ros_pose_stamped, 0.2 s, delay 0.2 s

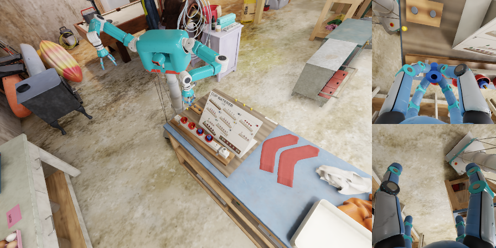R 310 -375 1236, 1 1 -100, 1 100 1, 126, tips 0 -73 123, 72 0 123, 0 72 123, -72 0 123. L 425 356 1042, 0 0 -100, -40 91 0, 21, tips 0 17 123, 17 0 123, 0 -18 123, -17 0 123. Base. Camera 1203 717 1849, -55 -30 -78, -33 94 -14
right_pose: {position: {x: 0.3102, y: -0.3748, z: 1.2358}, orientation: {x: 0.007, y: 1.000, z: 0.006, w: 0.007}}
right_gripper: {position: 0.1261}
right_thumb: {thumb_x: 0.0000, thumb_y: -0.0726, thumb_z: 0.1232}
right_index: {index_x: 0.0724, index_y: 0.0000, index_z: 0.1233}
right_middle: {middle_x: 0.0000, middle_y: 0.0724, middle_z: 0.1233}
right_ring: {ring_x: -0.0725, ring_y: 0.0000, ring_z: 0.1232}
left_pose: {position: {x: 0.4253, y: 0.3558, z: 1.0416}, orientation: {x: 0.206, y: -0.978, z: -0.001, w: 0.001}}
left_gripper: {position: 0.0210}
left_thumb: {thumb_x: 0.0000, thumb_y: 0.0166, thumb_z: 0.1229}
left_index: {index_x: 0.0167, index_y: 0.0000, index_z: 0.1233}
left_middle: {middle_x: 0.0000, middle_y: -0.0178, middle_z: 0.1228}
left_ring: {ring_x: -0.0173, ring_y: 0.0000, ring_z: 0.1232}
base: {forward: 0.0000, left: 0.0000, turn_left: 0.000}

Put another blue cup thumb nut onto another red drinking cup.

right_pose: {position: {x: 0.3103, y: -0.3748, z: 1.2357}, orientation: {x: 0.007, y: 1.000, z: 0.006, w: 0.006}}
right_thumb: {thumb_x: 0.0000, thumb_y: -0.0725, thumb_z: 0.1232}
right_index: {index_x: 0.0723, index_y: 0.0000, index_z: 0.1233}
right_middle: {middle_x: 0.0000, middle_y: 0.0723, middle_z: 0.1233}
right_ring: {ring_x: -0.0723, ring_y: 0.0000, ring_z: 0.1233}
left_pose: {position: {x: 0.5096, y: 0.3330, z: 1.0242}, orientation: {x: 0.293, y: -0.956, z: 0.001, w: -0.004}}
left_gripper: {position: 0.0060}
left_thumb: {thumb_x: 0.0000, thumb_y: 0.0114, thumb_z: 0.1207}
left_index: {index_x: 0.0081, index_y: 0.0000, index_z: 0.1200}
left_middle: {middle_x: 0.0000, middle_y: -0.0099, middle_z: 0.1196}
left_ring: {ring_x: -0.0085, ring_y: 0.0000, ring_z: 0.1197}
base: {forward: 0.0001, left: 0.0000, turn_left: 0.000}
